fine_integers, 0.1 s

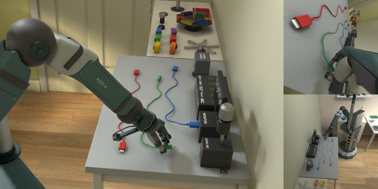R 130 610 22, 51 25 -82, -59 80 -13, 2, tips 18 34 106, 18 57 108, 7 45 63. Base. Camera 749 -62 796, -63 56 -53, 65 76 3
12955,60958,2150,-8384,23916,930,196,1753,3410,10601,1843,5720,10758,679,4492,6306,0,0,0

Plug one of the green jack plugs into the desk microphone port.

14109,60922,2865,-9603,23956,-1375,52,1762,3720,10471,1948,5205,10578,680,4540,6262,2,0,-1
